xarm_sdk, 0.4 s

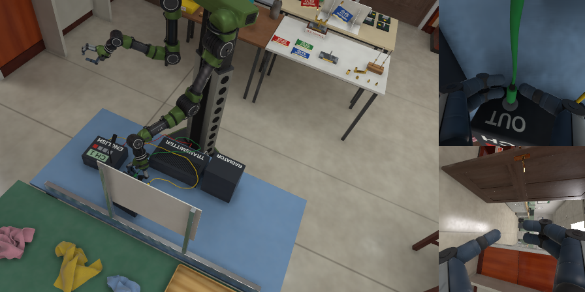R 528 -433 287, 87 -41 -26, 24 -11 96, 32, tips 0 -25 129, 12 24 131, -12 24 131. L 601 310 25, 28 -5 -96, -40 90 -17, 21, tips 0 19 129, 12 -18 130, -12 -18 130. Base. Camera 1024 1222 1631, -47 -41 -78, -79 59 16
right.set_servo_cartesian([528.4, -433.3, 286.6, 105.3, 0.0, 64.9])
right.set_gripper_position(215)
right.move_thumb(0.0, -25.1, 129.0)
right.move_index(11.5, 23.9, 130.5)
right.move_middle(-11.5, 23.9, 130.7)
left.set_servo_cartesian([600.8, 309.9, 25.0, -170.0, 13.5, -153.7])
left.set_gripper_position(139)
left.move_thumb(0.0, 19.2, 129.0)
left.move_index(11.5, -18.4, 130.4)
left.move_middle(-11.5, -18.5, 130.5)
base.move(0.0, 0.0, 0.0)

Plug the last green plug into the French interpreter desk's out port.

right.set_servo_cartesian([528.2, -433.4, 286.7, 105.3, 0.0, 64.9])
right.move_thumb(0.0, -25.4, 128.9)
right.move_index(11.5, 23.2, 130.4)
right.move_middle(-11.5, 23.1, 130.5)
left.set_servo_cartesian([600.7, 309.9, 26.9, -170.1, 13.5, -152.9])
left.set_gripper_position(127)
left.move_thumb(0.0, 17.3, 129.0)
left.move_index(11.5, -16.5, 130.3)
left.move_middle(-11.5, -16.5, 130.4)
base.move(0.0, -0.2, 0.0)
